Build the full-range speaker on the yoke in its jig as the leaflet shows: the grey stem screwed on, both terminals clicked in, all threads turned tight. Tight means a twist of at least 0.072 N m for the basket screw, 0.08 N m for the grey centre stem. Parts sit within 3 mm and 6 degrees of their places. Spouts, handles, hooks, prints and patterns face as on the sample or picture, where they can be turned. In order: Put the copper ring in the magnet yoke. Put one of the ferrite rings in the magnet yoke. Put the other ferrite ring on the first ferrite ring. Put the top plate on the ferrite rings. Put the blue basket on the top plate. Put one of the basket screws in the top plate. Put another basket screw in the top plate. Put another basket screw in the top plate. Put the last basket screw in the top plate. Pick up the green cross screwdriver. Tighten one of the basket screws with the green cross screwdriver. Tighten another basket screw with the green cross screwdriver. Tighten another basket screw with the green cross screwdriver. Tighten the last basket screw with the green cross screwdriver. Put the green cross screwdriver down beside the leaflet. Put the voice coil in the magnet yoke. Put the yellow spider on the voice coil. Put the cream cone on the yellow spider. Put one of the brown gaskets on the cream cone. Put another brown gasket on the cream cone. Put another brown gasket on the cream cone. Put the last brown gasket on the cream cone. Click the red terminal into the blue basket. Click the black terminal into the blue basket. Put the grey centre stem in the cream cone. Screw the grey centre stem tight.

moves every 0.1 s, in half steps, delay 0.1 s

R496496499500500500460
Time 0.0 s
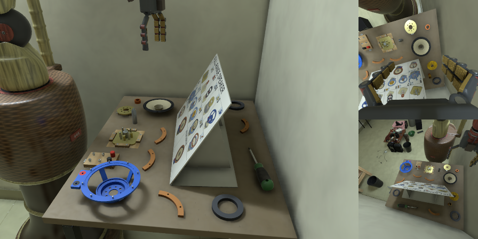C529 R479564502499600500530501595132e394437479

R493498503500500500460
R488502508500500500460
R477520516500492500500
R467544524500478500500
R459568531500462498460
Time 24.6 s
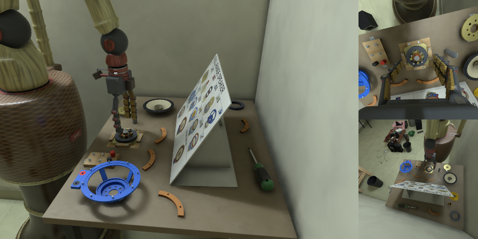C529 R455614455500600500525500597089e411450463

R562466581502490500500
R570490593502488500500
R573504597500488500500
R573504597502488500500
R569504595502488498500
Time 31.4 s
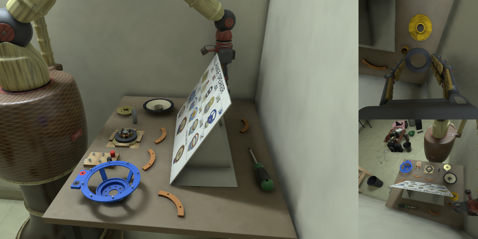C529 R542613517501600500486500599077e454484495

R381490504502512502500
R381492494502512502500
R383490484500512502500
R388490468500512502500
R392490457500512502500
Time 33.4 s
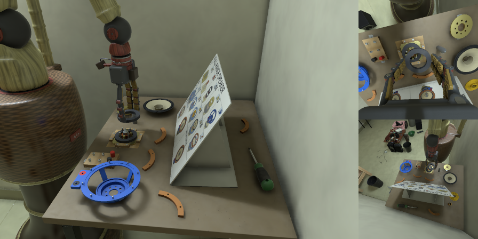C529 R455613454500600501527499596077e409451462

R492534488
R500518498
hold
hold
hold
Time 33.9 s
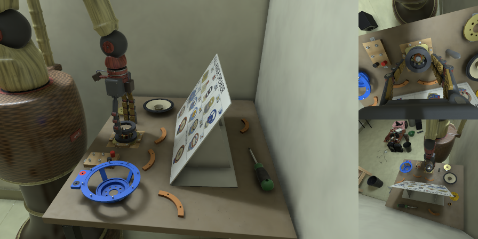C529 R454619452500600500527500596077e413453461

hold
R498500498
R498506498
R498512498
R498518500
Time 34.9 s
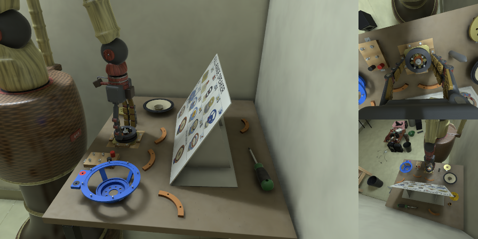C529 R454625452500600500527500596077e418458459

hold
R498496500
hold
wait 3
R500498498
hold
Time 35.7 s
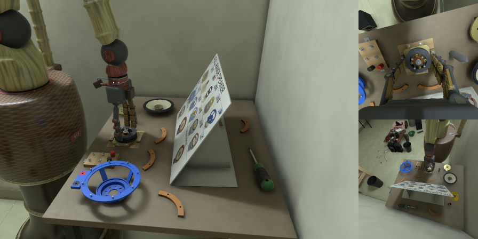C529 R454625452500600500527500596077e419458459

hold
R496496499
hold
R496496499500500500511
hold
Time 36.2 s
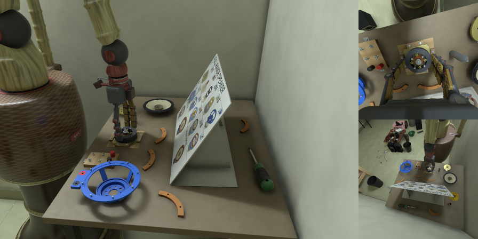C529 R454626452500600500527500596077e419458459

hold
hold
hold
hold
hold
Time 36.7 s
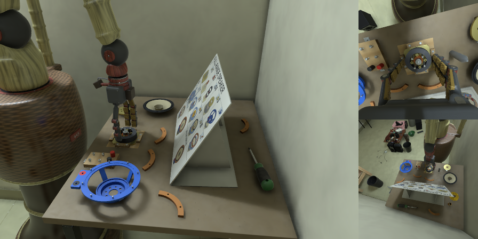C529 R454625452500600500527500596089e419458459

hold
R498486500
R498472500
R497452506
R495442517
R491440545
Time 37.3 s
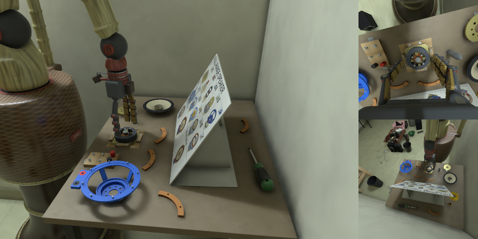C529 R453618453500600500527500596089e412452462

R486450575
R484468595
R482486603
R482500604
R480510604
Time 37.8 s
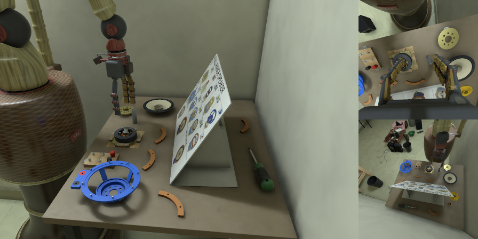C529 R450611476500600499527501596089e404448474

R478518604504502501500
R479524600
R483536588
R486546573
R490544543
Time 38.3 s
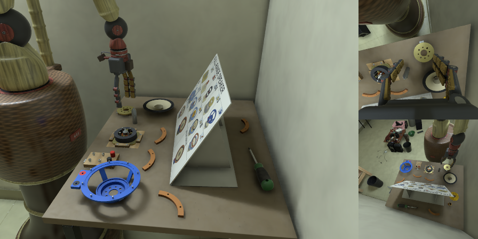C529 R446619499500600499527501596089e409452487

R495534517
R498516502
R494506499
hold
hold
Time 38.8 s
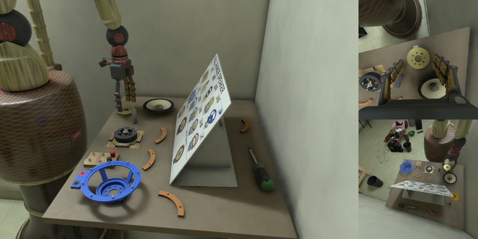C529 R445624501500600500528500596089e413456489

hold
hold
R498506498
R496516497500498500500
R494522499
R496516499
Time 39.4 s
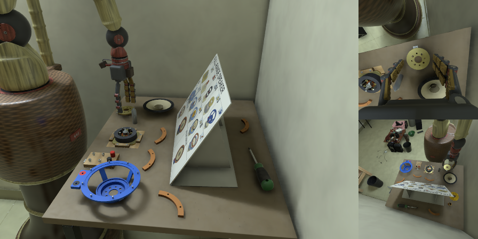C529 R445626501499600500527500596089e415458490

R498508500
hold
hold
R496496499500500498482
hold
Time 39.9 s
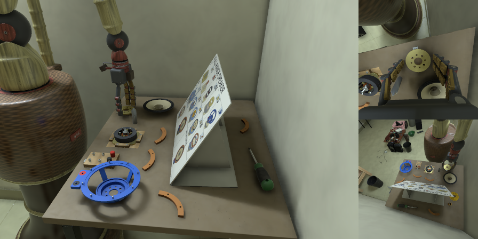C529 R445628502500600500527500596089e416459491

hold
hold
hold
R498498498
hold
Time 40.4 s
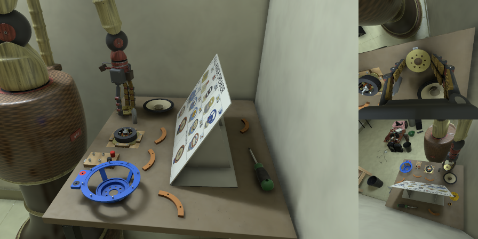C529 R445628502500600500527500596076e416459491

hold
R498498500500500500493
R498498500500500500504
hold
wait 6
R498486498
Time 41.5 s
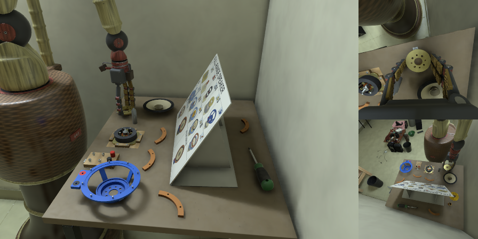C529 R445628502500600500527500596075e416459491

R499470496
R500444490
R501424476
R505420450
R510432425
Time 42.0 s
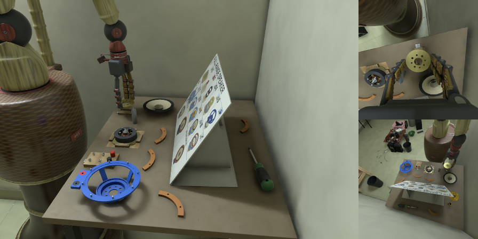C529 R446615497501600501527499596075e405450484

R514456403
R518478394
R517494389
R517502389
R515508389
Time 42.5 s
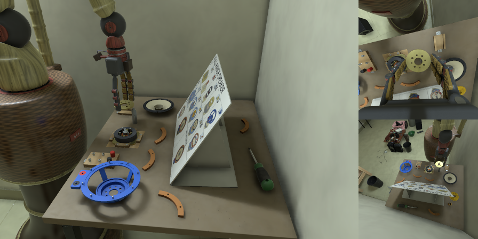C529 R450610472500600502527498596075e403447471

R514514393
R513526411
R509536432
R503538462
R499530485
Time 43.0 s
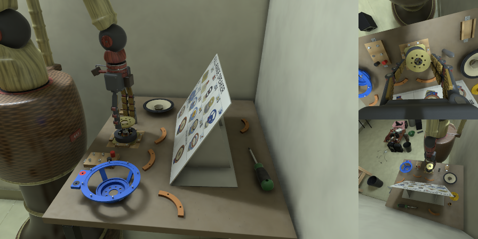C529 R454617452500600501527499596075e411452461

R498516498
hold
hold
hold
R496498499500498500500
R496500499
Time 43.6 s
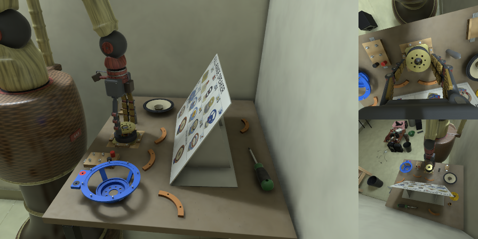C529 R454619452500600500527500596075e413454461

R496500499
R498500500
R498502500
R498506500
R496508499
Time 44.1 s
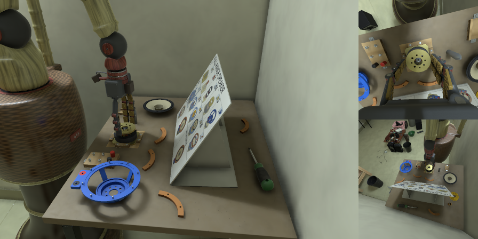C529 R453621452500600500526500597075e415455460

R496510497
R496510497
R496508499
R496504499
hold
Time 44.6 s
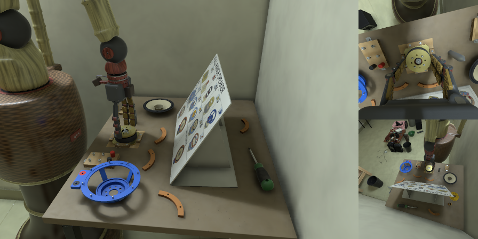C529 R453624452500600500526500597075e417457460

hold
hold
R498496500500500500510
R498496500500500500509
hold
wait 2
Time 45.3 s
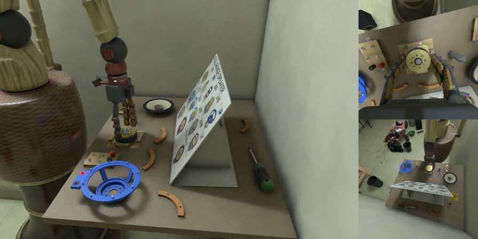C529 R453624452500600500526500597084e417457460

hold
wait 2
R496486499
R497472493
R501456472
R504450446500498500460
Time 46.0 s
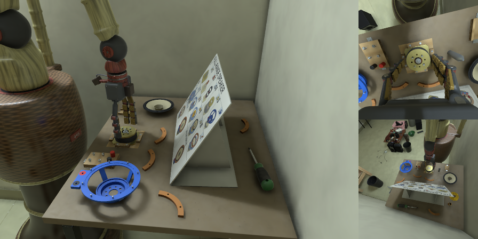C529 R453621451500600500526500597085e413454460

R508454418500494500460
R507462400500490500460
R509470390498488500500
R510474386498488502500
R509480388498488502460
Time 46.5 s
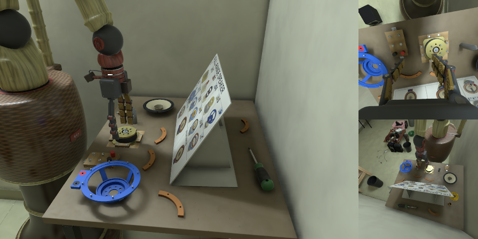C529 R456611429501600501519499598076e408451449

R511484388498488502460
R510492394496490501467
R509500402496494499500
R505514434498496500500
R502520466
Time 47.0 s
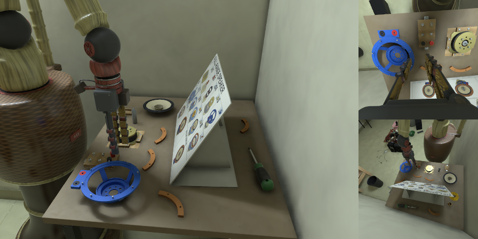C529 R459609403500600501511499599032e410455437

R500514490
hold
hold
hold
R500498502
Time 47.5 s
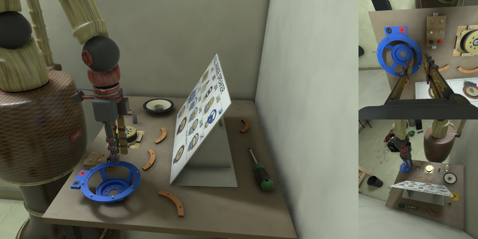C529 R459612400500600500510500599031e411456436

hold
hold
R499498504
R499498504
hold
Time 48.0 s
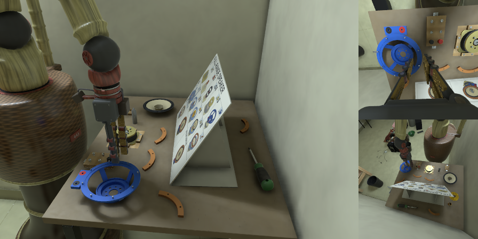C529 R459612400500600500510500599031e412457436

hold
R497506504
R495514505
R495520507
R497520504
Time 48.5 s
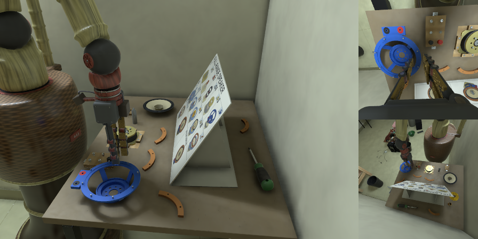C529 R459615401500600500510500599031e413458435

R497522504
R498520502
R498516500
R498510500
R498504502
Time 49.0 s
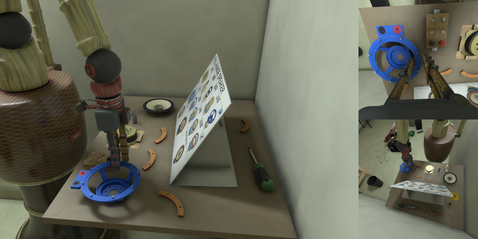C529 R459620401500600500510500599031e415461433

hold
R498498502498500500478
hold
R498498502500500500500
hold
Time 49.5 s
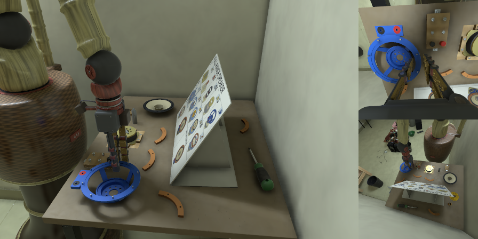C529 R458621401500600500510500599031e416461433

hold
hold
hold
hold
hold
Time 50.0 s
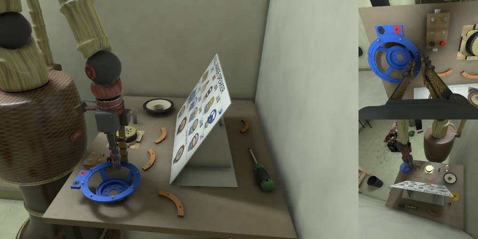C529 R459621401500600500510500599017e416461433

hold
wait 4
R498494502
hold
hold
R498496500
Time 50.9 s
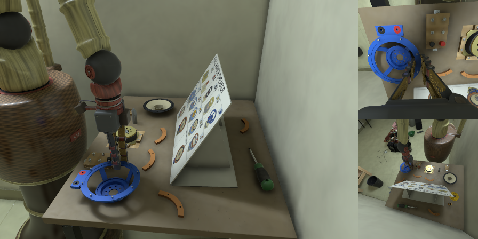C529 R458621401500600500510500599016e415461433

hold
hold
R498484502
R498468508
R498450530
R495440556
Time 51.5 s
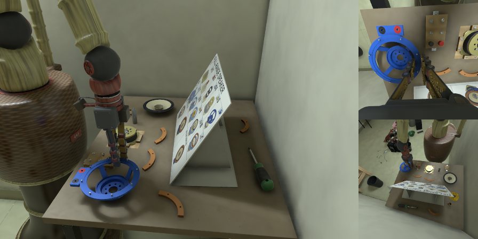C529 R458616403500600500510500599016e413458436

R494448584
R495462601
R495476611
R495478611
R493478611
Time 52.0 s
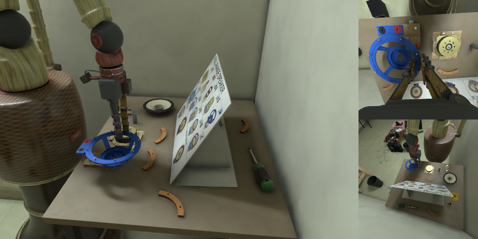C529 R457607428500600499510501599016e406449452

R493476609
R493476609
R493476609504498501500
R493478611
R494482607
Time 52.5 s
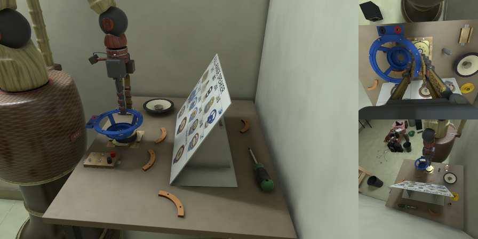C529 R456602455500600500509500600016e400445465

R495504589
R496528564
R496538532
R498532510
R498516500
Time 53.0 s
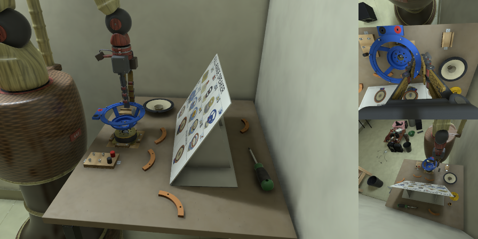C529 R455608470499600501509499600016e404447470

hold
hold
hold
hold
R501496496
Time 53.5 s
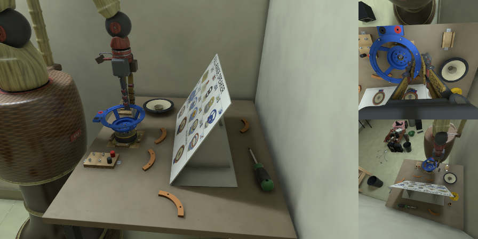C529 R455609470500600501509499600016e405448470

R499496496498500500500
hold
hold
hold
R498500498496498501500
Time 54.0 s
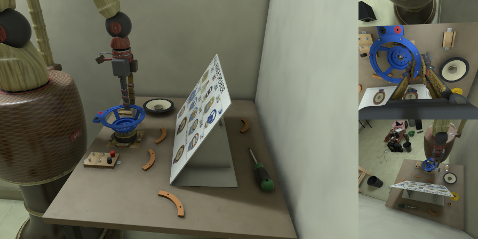C529 R455609469500600500509500600016e405448470

R496502497491498502500
R496502497493498503500
R496500499
R496504497
R496508497
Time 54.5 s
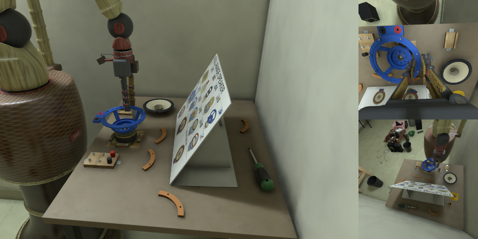C529 R455610469498600497508503600016e406449471

R498512498
R498510500498500500500
R498504500
hold
hold
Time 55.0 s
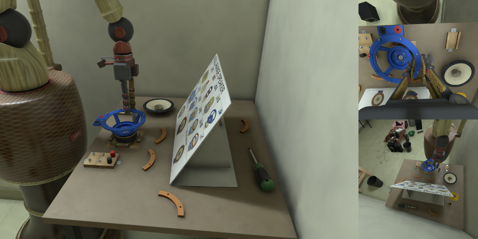C529 R455613469498600496508504600016e409450472

hold
hold
R498498500500500500510
hold
hold
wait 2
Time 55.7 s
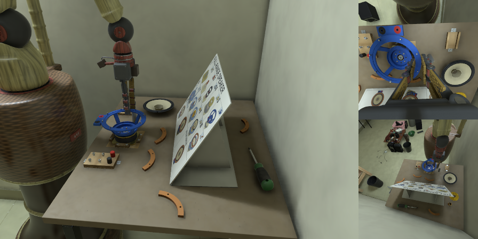C529 R455613469498600496508504600024e409450472

hold
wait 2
R498482498
R496466497
R494450489
R484448475500498500490
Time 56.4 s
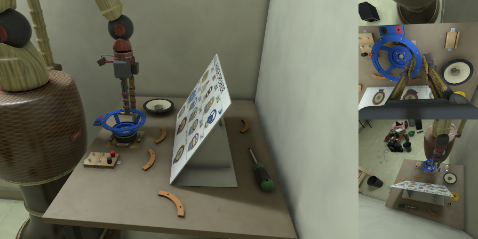C529 R455609469499600496508504600026e404447471

R472458442502484500500
R458476413502470500500
R451494393502464500500
R450498389500464500500
R450502391500466500500
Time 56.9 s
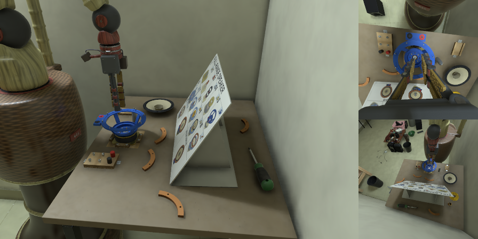C529 R447602451500600499488501599016e394443463

R449504393500466500500
R450518397498466502500
R455538406498466502500
R468568433498478502500
R481586460
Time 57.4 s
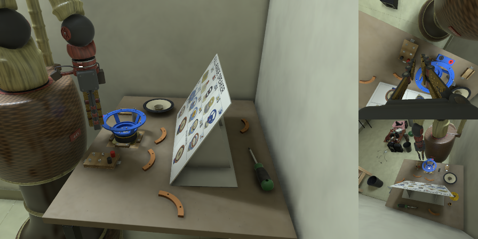C529 R435608426500600501460499592016e397447450

R491576484
R496550497
R497522504
hold
hold
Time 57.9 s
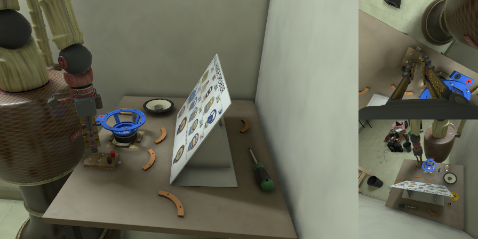C529 R434622423499600500459500591016e405454443

hold
hold
R499508504
R498518508
R498522508
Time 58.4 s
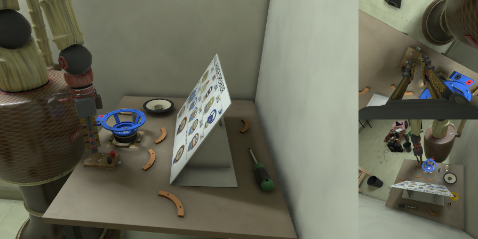C529 R434623423499600500459500591016e406456443

R499518504
hold
hold
hold
R498498500500500498484
